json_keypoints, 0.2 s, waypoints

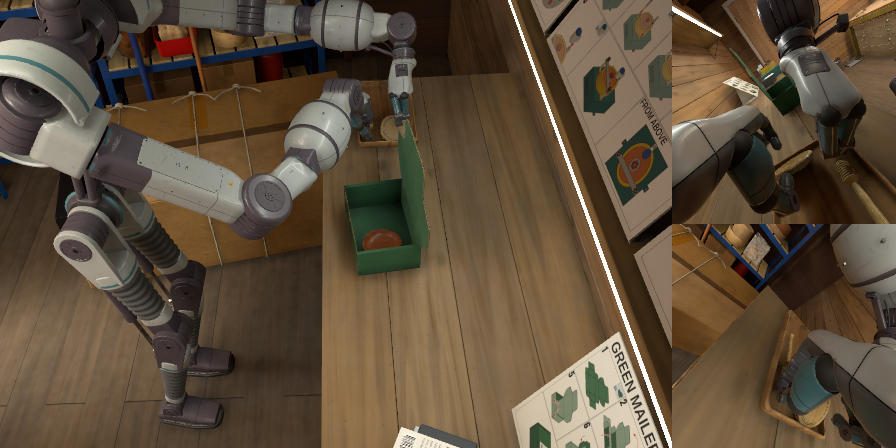R 605 361 27, 32 -1 -95, 5 100 1, 0, tips 21 48 152, 25 65 154, 8 55 85. L 692 373 59, 3 -21 -98, -8 97 -21, 28, tips 24 -24 133, 25 -91 135, 8 -54 92. Base. Camera 693 -1173 1278, -9 68 -73, 100 7 -5
{"right": {"points": [566.5, 361.6, 141.0, 604.3, 350.9, 27.2, 605.3, 370.8, 27.4], "thumb": [20.6, 48.1, 151.9], "index": [25.4, 64.9, 154.2], "middle": [8.5, 54.6, 84.9]}, "left": {"points": [688.2, 398.0, 176.4, 689.8, 396.2, 54.1, 693.5, 349.6, 64.1], "thumb": [24.5, -24.4, 133.4], "index": [24.5, -91.0, 135.3], "middle": [8.3, -54.2, 92.4]}, "base": [0.0, 0.0, 0.000]}

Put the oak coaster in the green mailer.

{"right": {"points": [567.3, 361.3, 129.3, 604.2, 349.0, 15.4, 605.3, 369.0, 15.3], "thumb": [20.8, 50.7, 151.3], "index": [26.1, 66.1, 154.5], "middle": [8.5, 54.6, 85.0]}, "left": {"points": [689.0, 396.4, 177.0, 690.4, 394.0, 54.7, 694.2, 347.9, 64.8], "thumb": [24.9, -24.6, 133.9], "index": [23.8, -90.9, 135.2], "middle": [9.1, -54.2, 92.0]}, "base": [-0.1, 0.0, 0.000]}
